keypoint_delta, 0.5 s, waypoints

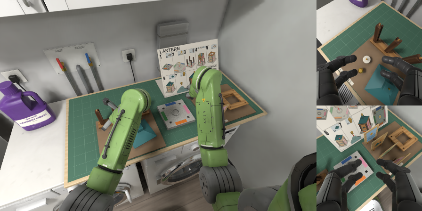R 194 512 518, 15 82 56, 96 0 -26, 34, tips 18 -25 146, 18 25 147, -18 25 147, -18 -25 147. L -196 558 390, -51 82 25, 43 -1 91, 53, tips 18 34 134, 18 -35 134, -18 -35 134, -18 34 134. Base. Camera 713, 0 75 66, 100 0 0

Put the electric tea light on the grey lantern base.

R505502503494501501503502499t500500500i500501499m500501499r500500501 L505501504500500502496499494t500500500i500500500m500500500r500500500 B501499499
